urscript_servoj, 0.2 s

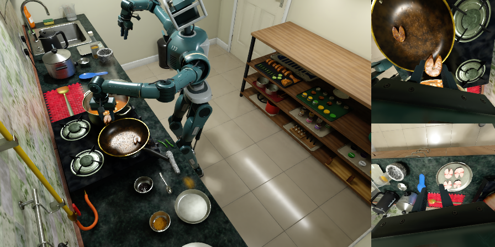R joints 130 73 -101 121 -80 101 -158, 384 -328 1207, 26 -9 -96, -41 89 -19, 30. L joints 111 50 -107 74 -77 93 98, 537 359 1124, 0 0 -100, 97 -24 0, 40. Torso joints 468. Base. Camera 383 1293 1992, -18 -67 -72, -97 26 0
servoj([2.2656, 1.2717, -1.7604, 2.1122, -1.4031, 1.7646, -2.7633]) # right
rq_move(186) # right
servoj([1.9325, 0.8704, -1.8711, 1.2851, -1.3405, 1.6162, 1.7131]) # left
rq_move(163) # left
set_torso([0.468])
set_base([0.000, 0.000, 0.0000])

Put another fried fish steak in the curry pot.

servoj([1.9273, 0.7689, -1.8429, 1.2990, -1.3168, 1.6181, 1.8395]) # left
rq_move(166) # left
